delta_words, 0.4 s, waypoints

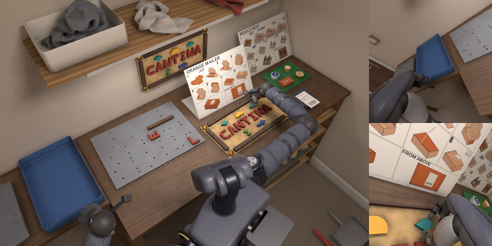R 368 1206 1157, 2 100 -6, -14 6 99, 18, tips 15 24 124, 15 69 125, 7 45 63, -10 42 56, -22 41 51. L -324 993 384, 0 100 0, 74 0 -67, 96, tips 15 12 123, 21 -106 124, 4 -106 125, -13 -107 122, -28 -104 102. Base. Camera 1246, -2 76 65, 100 3 0

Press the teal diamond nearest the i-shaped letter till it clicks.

R right 2 up 11 near 19 tipnear 7 tipright 1 open 1t500500500i500501500m500499507r500498505l500498505 L right 0 tipaway 0 B500500500
